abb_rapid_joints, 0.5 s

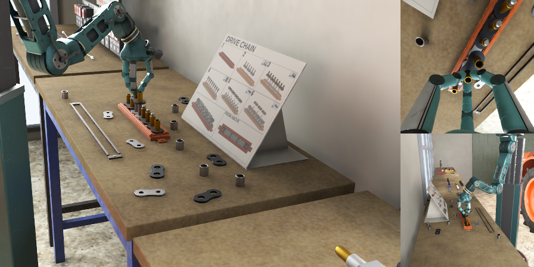R joints 21 14 102 -22 -83 -153, 455 -196 90, -5 -2 -100, -59 81 1, 9, tips 0 -12 152, 13 7 152, -11 6 152. Torso joints 743. Base. Camera -1065 -699 551, 92 18 -35, 20 -98 4
MoveAbsJ [21.2,14.4,102.1,-22.2,-83.2,-152.6], vmax, fine, tool0;
g_MoveTo 9.5;
Set_thumb [0.0,-11.7,152.0];
Set_index [12.7,7.3,152.5];
Set_middle [-11.0,6.4,152.1];
Set_torso [743.3];
Set_base [0.0,0.0,0.0];

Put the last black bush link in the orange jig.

MoveAbsJ [21.3,12.9,97.4,-22.3,-77.3,-150.8], vmax, fine, tool0;
g_MoveTo 0.0;
Set_thumb [0.0,4.8,143.2];
Set_index [-10.1,-5.5,137.5];
Set_middle [11.0,-3.7,138.2];
